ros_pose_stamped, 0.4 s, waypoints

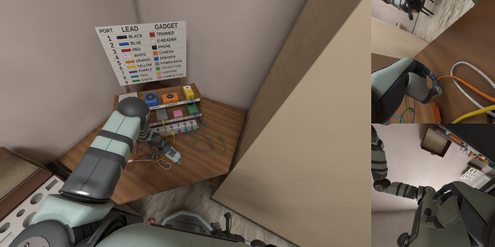R 151 -53 982, 33 26 91, -35 93 -14, 14, tips 15 21 91, 14 58 92, 6 36 62, -9 34 55. L 425 112 811, 20 -10 -97, 42 91 -1, 0, tips 14 -32 91, 16 -43 92, 6 -37 53, -9 -36 47. Base. Head 9 50. Camera 130 11 1512, 63 10 -77, 15 -99 0
right_pose: {position: {x: 0.1513, y: -0.0529, z: 0.9819}, orientation: {x: -0.102, y: 0.188, z: 0.161, w: 0.963}}
right_gripper: {position: 0.0136}
right_thumb: {thumb_x: 0.0149, thumb_y: 0.0209, thumb_z: 0.0910}
right_index: {index_x: 0.0143, index_y: 0.0579, index_z: 0.0917}
right_middle: {middle_x: 0.0056, middle_y: 0.0364, middle_z: 0.0622}
right_ring: {ring_x: -0.0087, ring_y: 0.0340, ring_z: 0.0549}
left_pose: {position: {x: 0.4249, y: 0.1117, z: 0.8111}, orientation: {x: 0.213, y: 0.970, z: -0.029, w: 0.110}}
left_gripper: {position: 0.0000}
left_thumb: {thumb_x: 0.0143, thumb_y: -0.0322, thumb_z: 0.0908}
left_index: {index_x: 0.0158, index_y: -0.0430, index_z: 0.0922}
left_middle: {middle_x: 0.0055, middle_y: -0.0374, middle_z: 0.0532}
left_ring: {ring_x: -0.0088, ring_y: -0.0358, ring_z: 0.0474}
base: {forward: 0.0000, left: 0.0000, turn_left: 0.000}
head: {pan: 0.154, tilt: 0.875}

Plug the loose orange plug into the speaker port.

right_pose: {position: {x: 0.1509, y: -0.0532, z: 0.9819}, orientation: {x: -0.102, y: 0.188, z: 0.161, w: 0.963}}
right_gripper: {position: 0.0140}
right_thumb: {thumb_x: 0.0154, thumb_y: 0.0202, thumb_z: 0.0910}
right_index: {index_x: 0.0141, index_y: 0.0573, index_z: 0.0917}
right_middle: {middle_x: 0.0056, middle_y: 0.0369, middle_z: 0.0618}
right_ring: {ring_x: -0.0087, ring_y: 0.0340, ring_z: 0.0544}
left_pose: {position: {x: 0.4248, y: 0.1114, z: 0.8109}, orientation: {x: 0.212, y: 0.971, z: -0.029, w: 0.110}}
left_gripper: {position: 0.0164}
left_thumb: {thumb_x: 0.0143, thumb_y: -0.0195, thumb_z: 0.0918}
left_index: {index_x: 0.0139, index_y: -0.0602, index_z: 0.0910}
left_middle: {middle_x: 0.0055, middle_y: -0.0364, middle_z: 0.0612}
left_ring: {ring_x: -0.0087, ring_y: -0.0342, ring_z: 0.0552}
